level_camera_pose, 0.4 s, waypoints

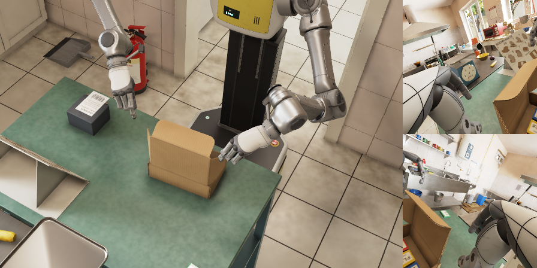R -161 1269 1200, 28 92 -29, 3 -31 -95, 31, tips 13 18 134, 16 83 136, 7 47 80, -11 43 71. L 148 1273 1022, -38 92 8, 77 26 59, 30, tips 13 -18 134, 17 -82 135, 7 -47 80, -11 -43 72. Base. Camera 2362, 4 75 66, 100 -5 0
R460817550528592471503469405031t500500500i500500500m500500500r500500500 L537818505462592508577526559030t500500500i500500500m500500500r500500500 B500500500

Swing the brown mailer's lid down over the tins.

R464819538531592477506474404031t500499500m500500499 L533819507463592508576526560030m500500499
